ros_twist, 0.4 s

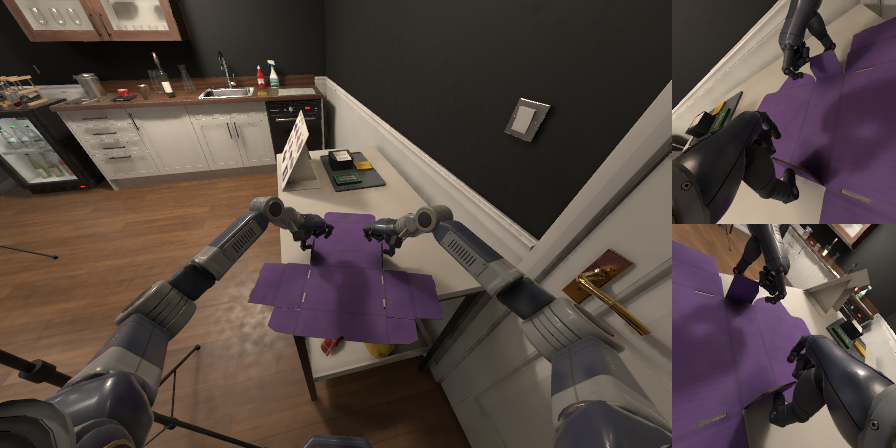R 640 -105 53, 8 8 -99, 69 72 11, 32, tips 15 14 108, 16 79 109, 6 44 74, -10 40 66, -22 39 59. L 649 90 53, 7 -9 -99, -63 77 -11, 32, tips 15 -14 108, 16 -79 109, 6 -43 74, -10 -40 66, -21 -39 59. Base. Head 3 40. Camera 120 4 591, 76 4 -65, 5 -100 0

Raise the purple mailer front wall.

right_twist: {linear: {x: -0.125, y: -0.088, z: 0.027}, angular: {x: 0.15, y: -0.13, z: 0.04}}
right_gripper: {position: 0.040}
right_thumb: {thumb_x: 0.000, thumb_y: -0.013, thumb_z: 0.017}
right_index: {index_x: -0.001, index_y: 0.013, index_z: 0.019}
right_middle: {middle_x: 0.000, middle_y: 0.000, middle_z: 0.000}
right_ring: {ring_x: 0.000, ring_y: 0.000, ring_z: 0.000}
right_little: {little_x: 0.000, little_y: 0.000, little_z: 0.000}
left_twist: {linear: {x: -0.072, y: 0.076, z: 0.001}, angular: {x: 0.06, y: 0.02, z: -0.52}}
left_gripper: {position: 0.032}
left_thumb: {thumb_x: 0.000, thumb_y: 0.000, thumb_z: 0.000}
left_index: {index_x: 0.000, index_y: 0.000, index_z: 0.000}
left_middle: {middle_x: 0.000, middle_y: 0.000, middle_z: 0.000}
left_ring: {ring_x: 0.000, ring_y: 0.000, ring_z: 0.000}
left_little: {little_x: 0.000, little_y: 0.000, little_z: 0.000}
cmd_vel: {linear: {x: 0.000, y: 0.000}, angular: {z: 0.000}}
head: {pan: 0.00, tilt: 0.00}
